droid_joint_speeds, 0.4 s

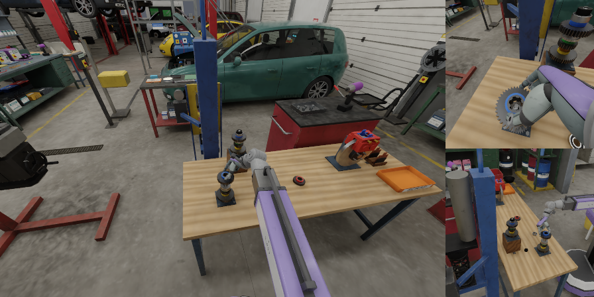R joints -11 91 70 31 -64 6, 643 242 200, -27 52 -81, 96 20 -20, 35, tips 14 7 123, 14 83 123, 7 33 70, -8 29 65, -17 31 57. Torso joints 650. Camera 42 182 861, 77 10 -63, 12 -99 0

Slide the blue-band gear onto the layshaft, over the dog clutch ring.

[0.00, -0.09, 0.001, 0.02, 0.08, -0.05, 0.79, 0.000, 0.000, 0.000, 0.000, 0.000, 0.000, 0.000, 0.000, 0.000, 0.000, 0.000, 0.000, 0.000, 0.000, 0.000, 0.000]
